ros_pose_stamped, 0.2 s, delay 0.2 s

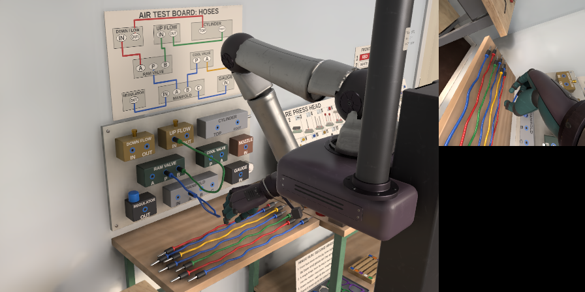R 423 19 954, 58 -2 -82, 22 97 13, 10, tips 15 29 124, 15 65 126, 7 43 74, -10 40 66, -22 39 59. Base. Camera -405 790 1604, 71 -61 -35, -66 -75 0
pose: {position: {x: 0.4226, y: 0.0190, z: 0.9536}, orientation: {x: 0.124, y: 0.945, z: 0.028, w: 0.301}}
gripper: {position: 0.0101}
thumb: {thumb_x: 0.0151, thumb_y: 0.0289, thumb_z: 0.1242}
index: {index_x: 0.0153, index_y: 0.0648, index_z: 0.1255}
middle: {middle_x: 0.0067, middle_y: 0.0433, middle_z: 0.0739}
ring: {ring_x: -0.0102, ring_y: 0.0405, ring_z: 0.0659}
little: {little_x: -0.0216, little_y: 0.0386, little_z: 0.0592}
base: {forward: 0.0000, left: 0.0000, turn_left: 0.000}

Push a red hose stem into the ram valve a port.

pose: {position: {x: 0.4022, y: 0.0795, z: 0.9406}, orientation: {x: 0.262, y: 0.950, z: 0.005, w: 0.167}}
gripper: {position: 0.0096}
thumb: {thumb_x: 0.0150, thumb_y: 0.0290, thumb_z: 0.1242}
index: {index_x: 0.0148, index_y: 0.0653, index_z: 0.1256}
middle: {middle_x: 0.0066, middle_y: 0.0430, middle_z: 0.0737}
ring: {ring_x: -0.0102, ring_y: 0.0406, ring_z: 0.0658}
little: {little_x: -0.0211, little_y: 0.0389, little_z: 0.0596}
base: {forward: 0.0003, left: 0.0000, turn_left: 0.000}
